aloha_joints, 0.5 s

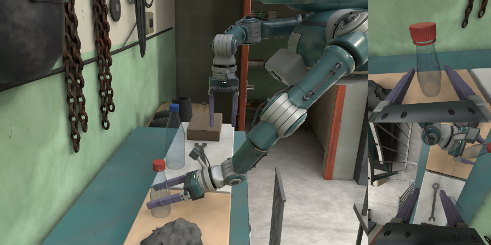R joints 86 -3 -94 76 87 -85 160, 324 50 316, 0 0 -100, 99 16 0, 54. L joints 47 24 -114 51 -40 -47 -33, 499 217 150, 93 3 -37, 4 -100 0, 80. Torso joints 1017. Camera 286 1020 665, 15 -93 -34, -99 -15 -1
[0.828, 0.414, -1.997, 0.884, -0.691, -0.823, -0.580, 1.00, 1.500, -0.052, -1.641, 1.324, 1.519, -1.491, 2.791, 0.67, 1.017]

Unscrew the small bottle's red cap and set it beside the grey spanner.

[0.823, 0.393, -1.996, 0.835, -0.700, -0.799, -0.559, 0.91, 1.500, -0.051, -1.641, 1.324, 1.519, -1.491, 2.791, 0.67, 1.017]
